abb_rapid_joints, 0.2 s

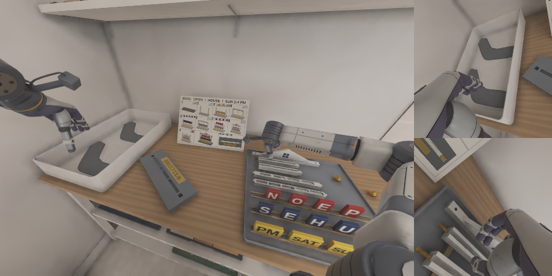R joints 90 79 -99 107 46 -82 63, 500 -522 75, -20 -27 -94, 82 -58 -1, 26, tips 15 27 124, 23 67 125, 6 68 125, -10 40 66, -22 39 59. L joints 94 43 -62 99 67 -98 49, 592 200 310, 0 0 -100, -100 0 0, 96, tips 15 12 123, 21 -106 124, 4 -106 125, -13 -107 122, -28 -104 102. Torso joints 666. Base. Head -22 35. Camera 132 -33 545, 76 -30 -57, -37 -93 0
T_ROB_R: MoveAbsJ [90.2,78.5,-99.2,106.8,46.2,-81.9,63.3], vmax, fine, tool0;
T_ROB_R: g_MoveTo 25.5;
T_ROB_R: Set_thumb [15.0,27.0,123.5];
T_ROB_R: Set_index [23.2,67.4,124.9];
T_ROB_R: Set_middle [6.0,67.7,124.8];
T_ROB_R: Set_ring [-9.7,40.1,65.8];
T_ROB_R: Set_little [-21.5,39.4,59.1];
T_ROB_L: MoveAbsJ [93.7,42.8,-61.5,99.2,67.1,-97.7,48.9], vmax, fine, tool0;
T_ROB_L: g_MoveTo 96.0;
T_ROB_L: Set_thumb [15.1,12.0,123.1];
T_ROB_L: Set_index [21.1,-105.7,124.2];
T_ROB_L: Set_middle [4.0,-106.2,125.3];
T_ROB_L: Set_ring [-12.5,-106.9,121.5];
T_ROB_L: Set_little [-28.1,-104.4,102.2];
Set_torso [665.9];
Set_base [0.0,0.0,0.0];
Set_head [-21.6,35.1];

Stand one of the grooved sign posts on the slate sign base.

T_ROB_R: MoveAbsJ [88.9,78.3,-99.7,105.4,44.7,-80.9,64.1], vmax, fine, tool0;
T_ROB_R: g_MoveTo 28.0;
T_ROB_R: Set_thumb [14.8,25.3,123.7];
T_ROB_R: Set_index [23.3,68.2,125.0];
T_ROB_R: Set_middle [6.0,68.6,125.0];
T_ROB_R: Set_ring [-9.7,40.1,66.1];
T_ROB_R: Set_little [-21.4,39.5,59.4];
